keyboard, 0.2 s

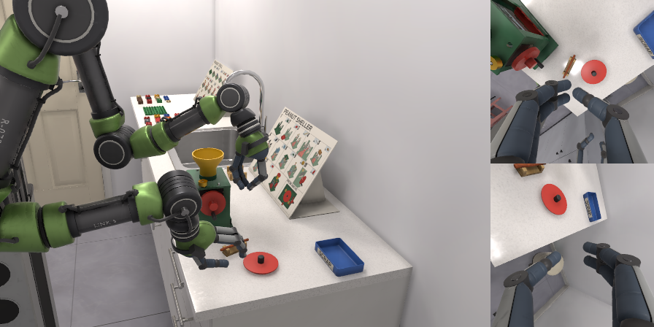R -16 557 772, 66 65 39, 70 -72 1, 33, tips 0 -26 145, 12 24 146, -12 24 146. L 20 488 998, -8 100 5, 84 9 -53, 2, tips 0 9 143, 12 -10 145, -12 -10 145. Base. Camera 709, 1 39 92, 100 -3 0

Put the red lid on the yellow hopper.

L> d14 f44 s19 e2 z23
